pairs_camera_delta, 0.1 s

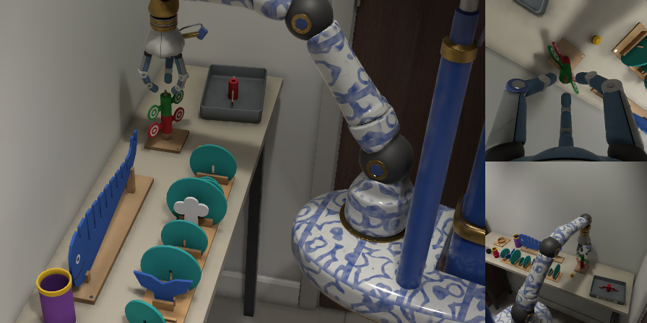R -175 -176 1844, -3 80 60, -11 60 -79, 35, tips 0 -26 146, 22 12 147, -22 13 146. Base. Camera 1135, 3 -80 -60

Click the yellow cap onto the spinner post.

position x=+15 y=-10 z=-19 rotation rx=+0.0 ry=+0.0 rz=-0.1 grip=+1 thumb thumb_x=+0 thumb_y=+1 thumb_z=+0 index index_x=+0 index_y=+0 index_z=+0 middle middle_x=+0 middle_y=+0 middle_z=+0 | base forward=+0 left=+0 turn_left=+0.0
